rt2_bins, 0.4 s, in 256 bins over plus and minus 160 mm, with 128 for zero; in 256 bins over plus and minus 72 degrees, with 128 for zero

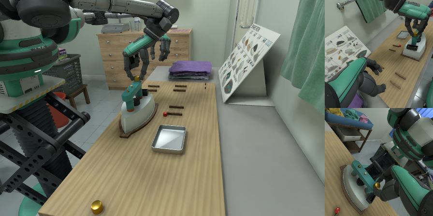R 444 47 155, -4 -1 -100, -93 -36 4, 6, tips 16 33 124, 16 62 125, 7 45 62, -10 43 56, -22 42 51. L 452 312 155, -13 -23 -96, -87 49 0, 36, tips 15 -21 125, 24 -73 126, 7 -72 126, -10 -40 66, -21 -39 59. Base. Camera 669 -532 364, -21 85 -48, 98 21 -4

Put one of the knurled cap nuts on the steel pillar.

0 128 128 128 127 127 40 255 128 128 128 128 128 128 128 128 128 128 128 128 128 128 128 128 128 128 128 128 128 158 128 128 128 128 128 128 128 128 128 128 128 128 128 128 128 128 128 128
